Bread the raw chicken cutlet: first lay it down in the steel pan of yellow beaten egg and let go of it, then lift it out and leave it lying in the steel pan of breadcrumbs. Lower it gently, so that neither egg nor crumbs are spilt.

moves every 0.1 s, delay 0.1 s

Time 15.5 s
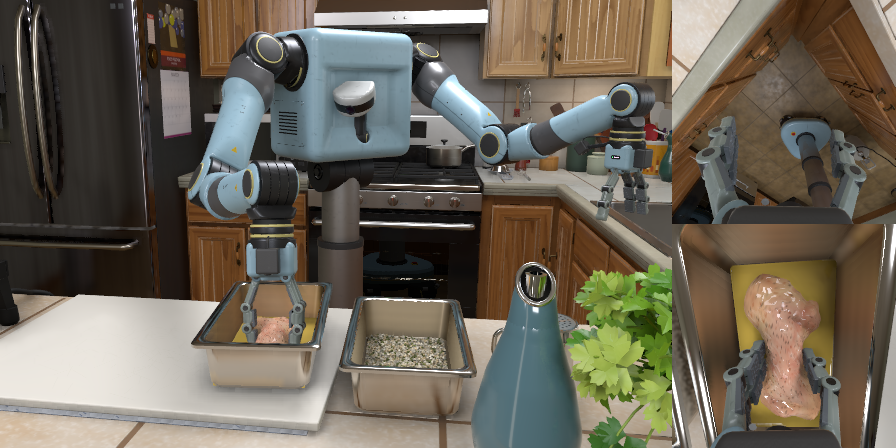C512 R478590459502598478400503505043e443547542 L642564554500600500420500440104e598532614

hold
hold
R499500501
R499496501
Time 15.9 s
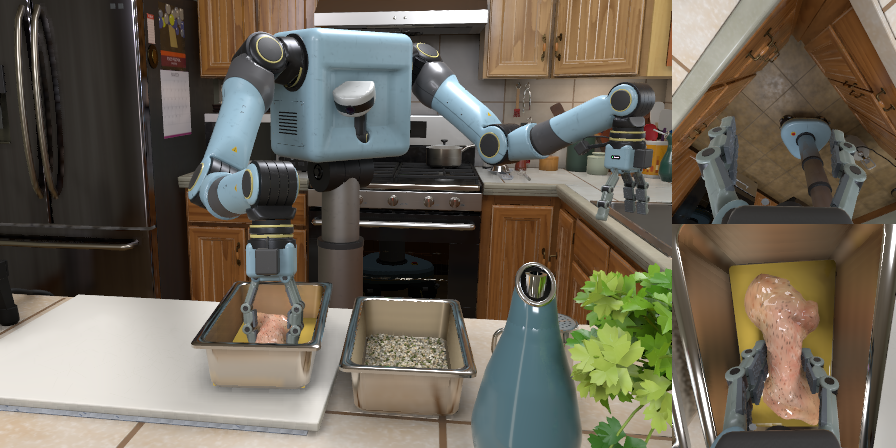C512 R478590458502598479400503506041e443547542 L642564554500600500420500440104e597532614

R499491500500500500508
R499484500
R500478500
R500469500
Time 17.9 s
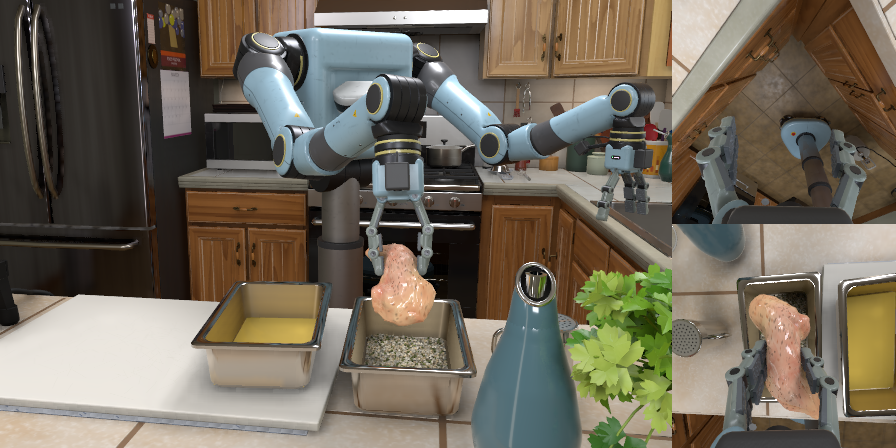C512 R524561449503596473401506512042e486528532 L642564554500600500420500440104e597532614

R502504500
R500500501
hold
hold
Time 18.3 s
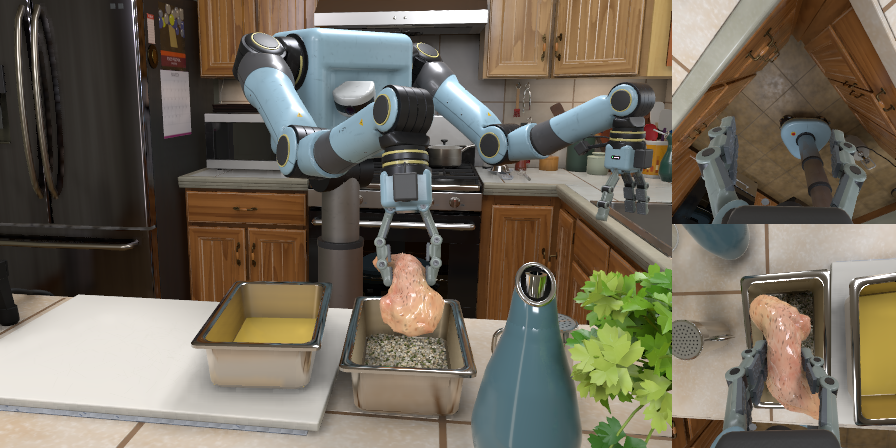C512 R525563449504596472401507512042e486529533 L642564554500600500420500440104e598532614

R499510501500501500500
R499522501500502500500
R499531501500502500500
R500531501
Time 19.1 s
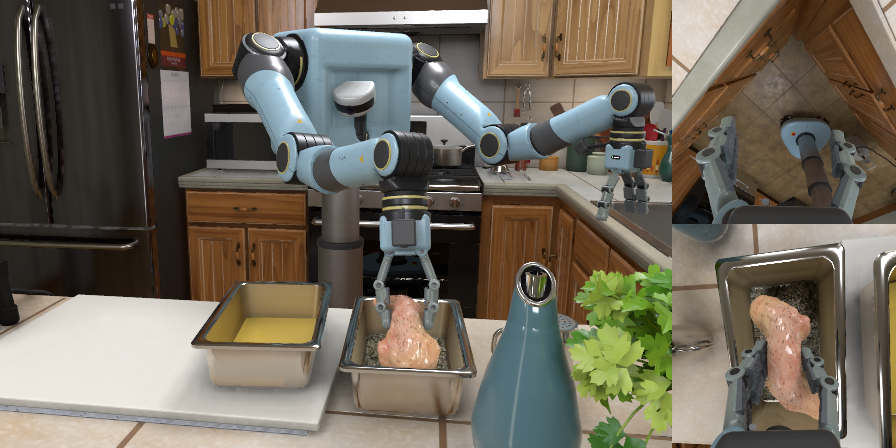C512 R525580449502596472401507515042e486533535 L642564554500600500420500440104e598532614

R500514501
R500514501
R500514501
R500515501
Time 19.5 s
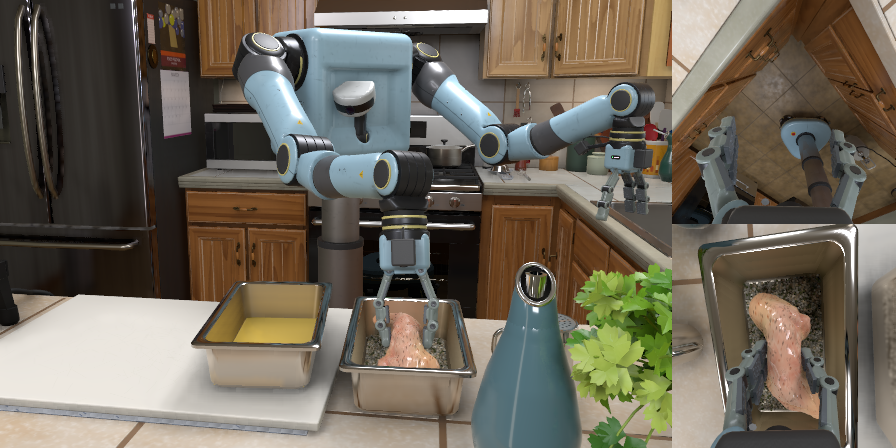C512 R525586449502596472401507515042e486533535 L642564554500600500420500440104e598532614

R500513500
R499511501
R499506501
hold
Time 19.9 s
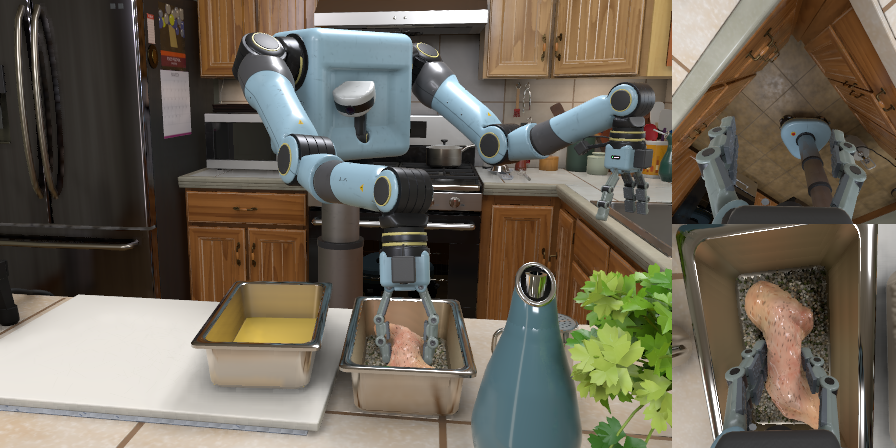C512 R525592449502596472401507515042e487533536 L642564554500600500420500440104e598532614

hold
hold
hold
hold
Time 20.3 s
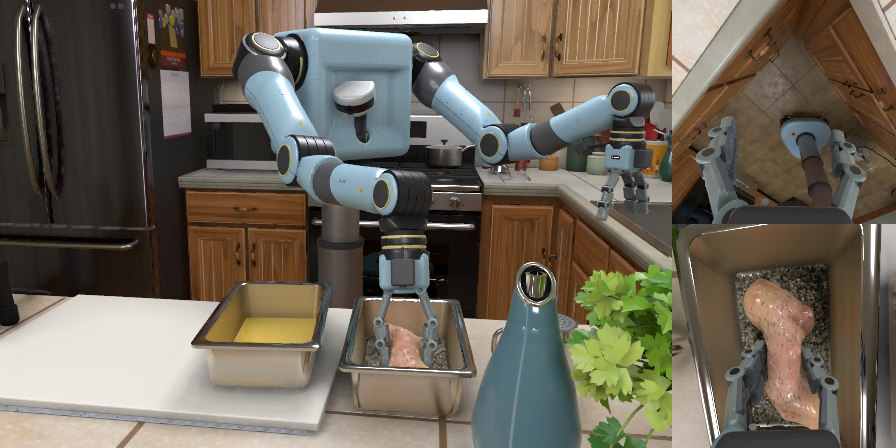C512 R525592449503596472401507515042e486533536 L642564554500600500420500440104e598532614

R499500500
hold
R500500500
hold
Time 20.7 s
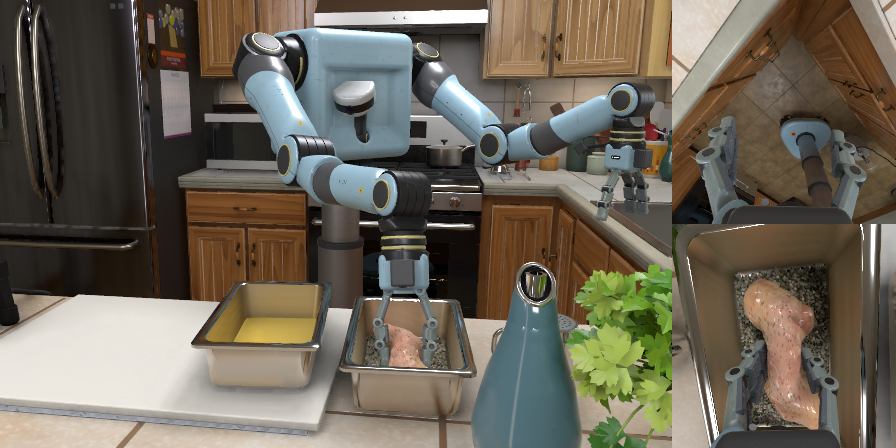C512 R525592449503596472401507515042e487533536 L642564554500600500420500440104e598532614

hold
R499501501500500500538
hold
hold
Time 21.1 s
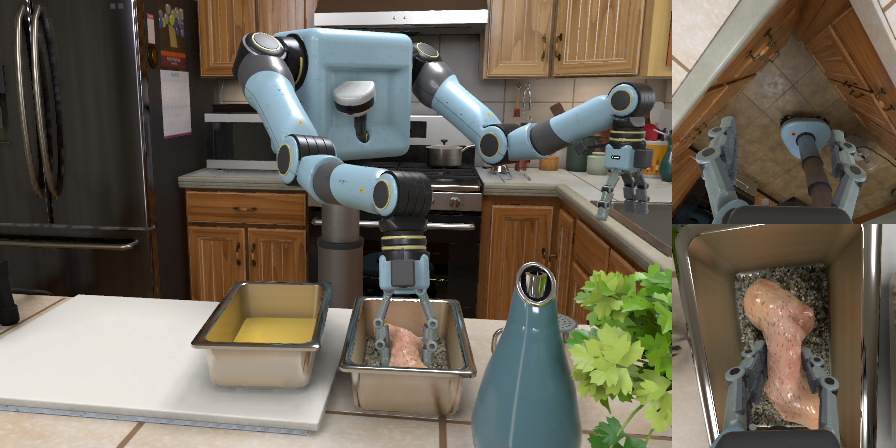C512 R525592449502596472401507515051e486534536 L642564554500600500420500440104e598532614

R500500500
hold
R500498500
R500491500
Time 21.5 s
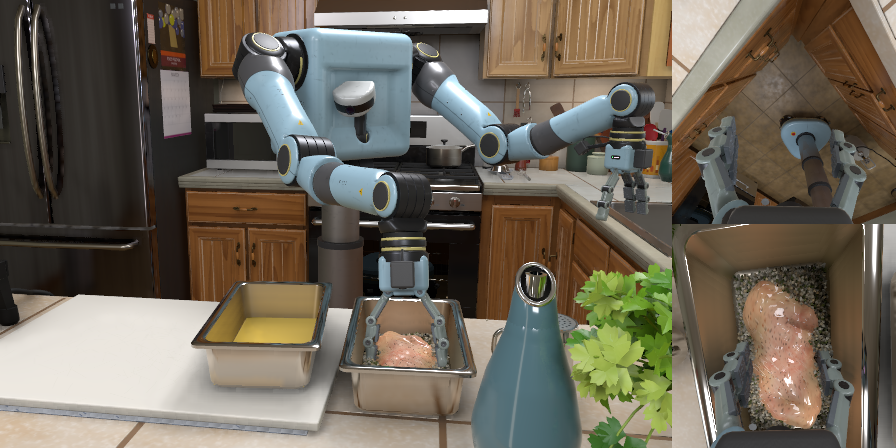C512 R525592449502596472401507515080e487533536 L642564554500600500420500440104e598532614

R500481500
R500468500
R499458501
R497452506
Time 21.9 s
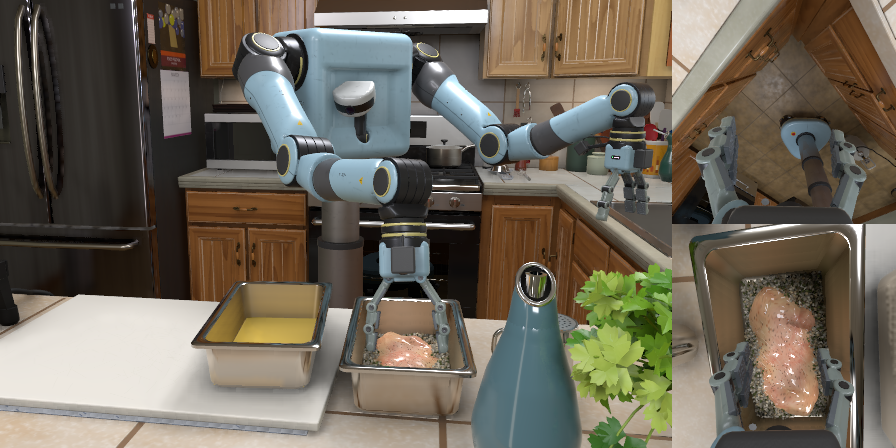C512 R525583449503596472401507515080e486533535 L642564554500600500420500440104e598532614

R494452512
R492461517
R491470519
R492481516
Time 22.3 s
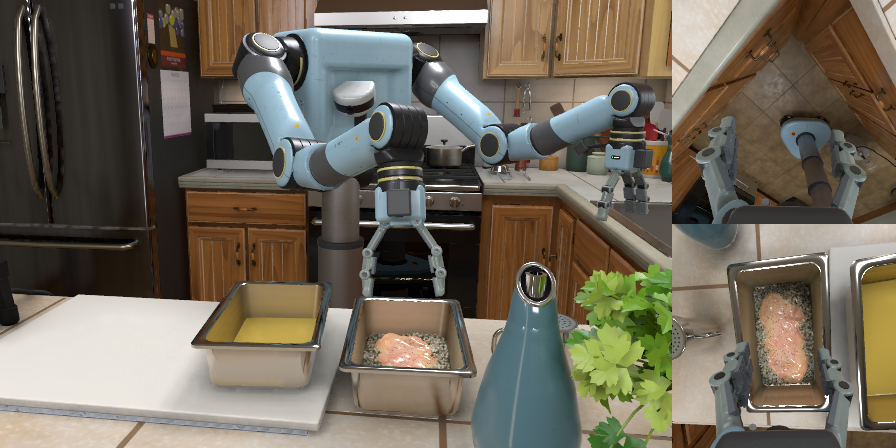C512 R523566454503596471401507515080e483536537 L642564554500600500420500440104e598532614

R494488511
R497494506
hold
hold
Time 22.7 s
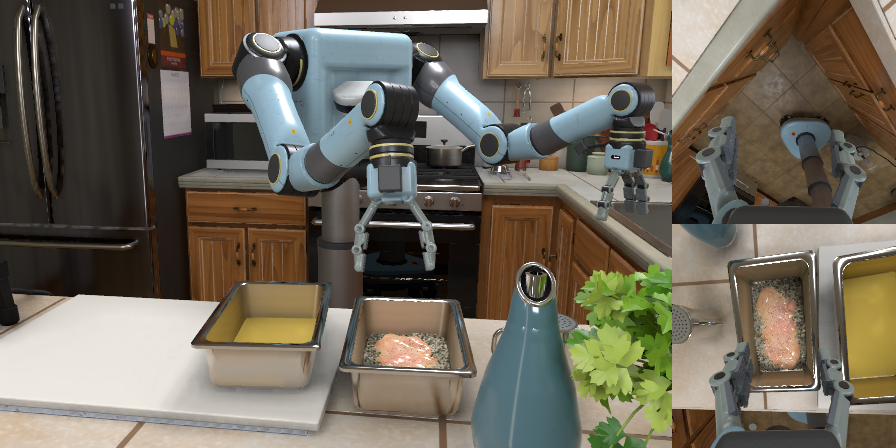C512 R521561458503596472401507515080e482538537 L642564554500600500420500440104e598532614

hold
hold
hold
hold
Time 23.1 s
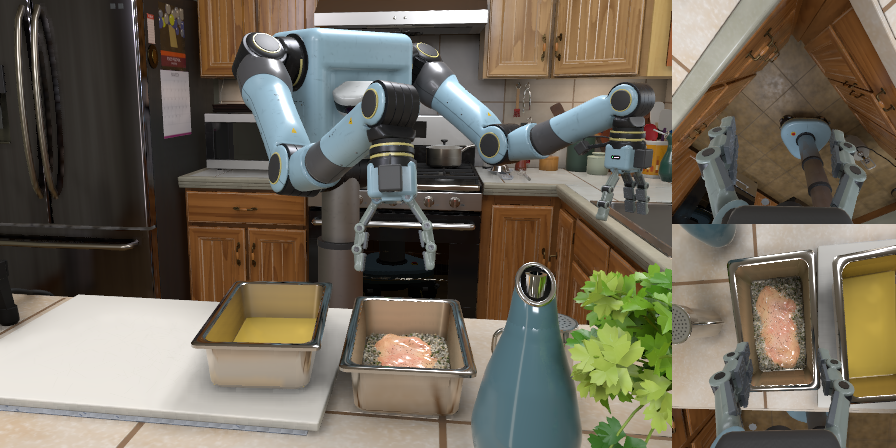C512 R521561458502596472401507515080e482538537 L642564554500600500420500440104e598532614

hold
hold
hold
hold
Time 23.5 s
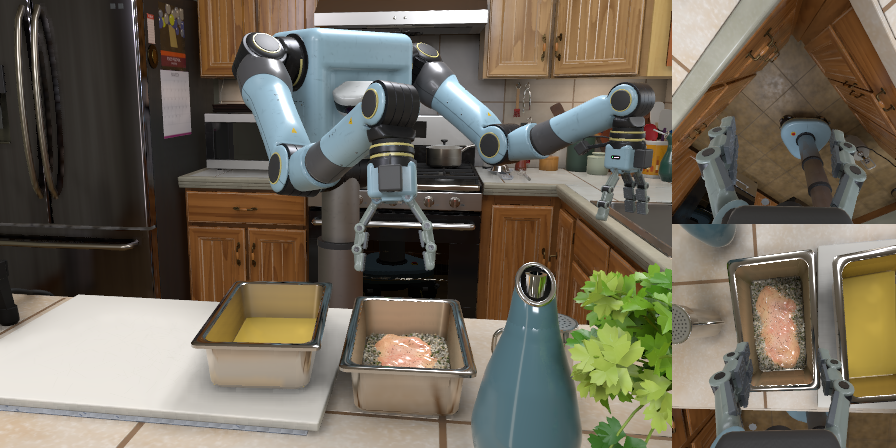C512 R521561458502596472401507515080e482538537 L642564554500600500420500440104e598532614

hold
hold
hold
R499499501
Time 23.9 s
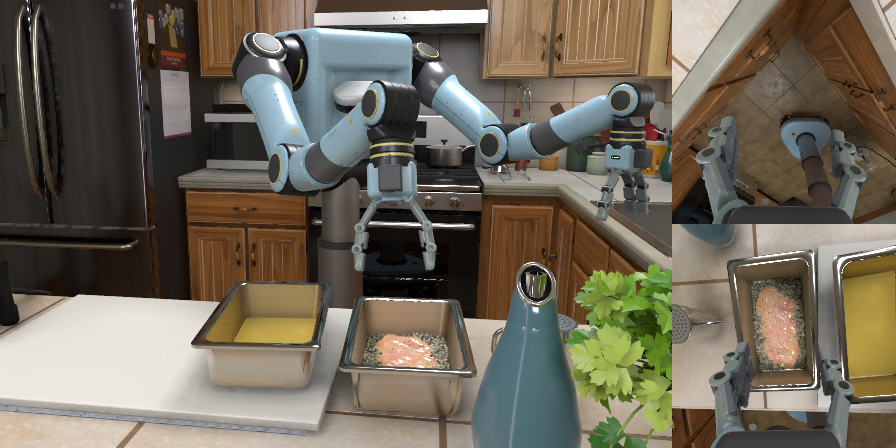C512 R521561458502596472401507515080e482538537 L642564554500600500420500440104e598532614

hold
hold
hold
hold
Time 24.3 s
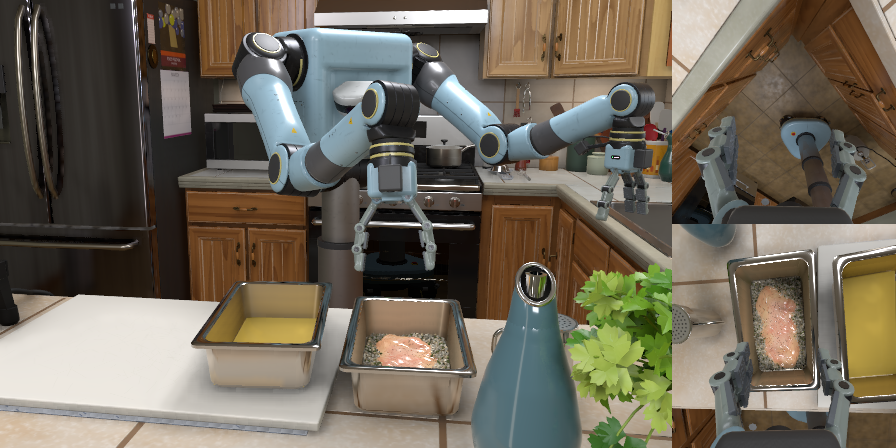C512 R521561458502596472401507515080e482538537 L642564554500600500420500440104e598532614

done
